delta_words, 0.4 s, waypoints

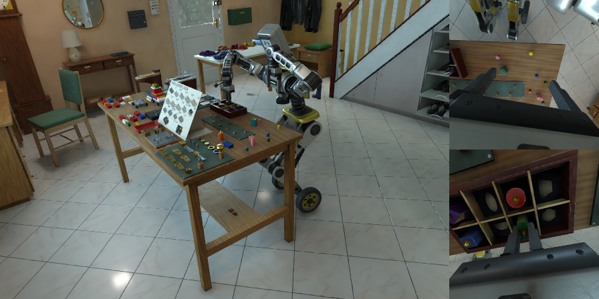R -33 746 2238, 0 100 0, -53 0 85, 17. L 240 557 1859, 0 100 0, 37 0 -93, 110. Base. Camera 1609, -4 45 89, 100 8 0

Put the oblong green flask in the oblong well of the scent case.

R down 6 tipaway 0 close 17 B500500500
